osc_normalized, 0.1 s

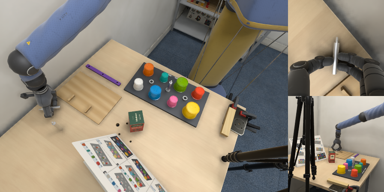R 503 -1121 10, 4 -15 -99, -96 -26 0, 9, tips 0 -18 159, 15 14 160, -15 13 159. Base. Camera 831 -669 783, -49 4 -87, -4 100 7

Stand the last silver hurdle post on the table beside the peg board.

[0.009, 0.022, 0.014, 0.000, 0.000, 0.000, 1.00, 0.000, 0.000, 0.000, 0.000, 0.000, 0.000, 0.000, 0.000, 0.000, 0.000, 0.000, 0.000]
